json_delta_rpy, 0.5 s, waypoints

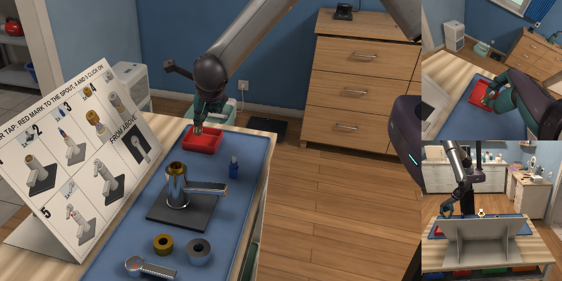R 579 -211 115, 26 -9 -96, -22 -98 3, 10, tips 15 32 124, 23 56 125, 6 57 125, -10 43 56, -22 42 51. Base. Camera 478 631 614, 7 -83 -56, -100 -8 0

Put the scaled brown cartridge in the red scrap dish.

{"arm": {"position": {"x": -4.8, "y": -38.5, "z": -20.0}, "rotation": {"roll": -0.1, "pitch": -0.2, "yaw": 0.5}, "grip": 0.00, "thumb": {"thumb_x": 1.3, "thumb_y": 10.5, "thumb_z": -3.1}, "index": {"index_x": -1.1, "index_y": -5.2, "index_z": -1.9}, "middle": {"middle_x": -0.2, "middle_y": -6.3, "middle_z": -2.8}, "ring": {"ring_x": -0.1, "ring_y": 0.3, "ring_z": -0.1}, "little": {"little_x": 0.4, "little_y": 0.0, "little_z": -0.1}}, "base": {"forward": -0.5, "left": 0.0, "turn_left": 0.0}}
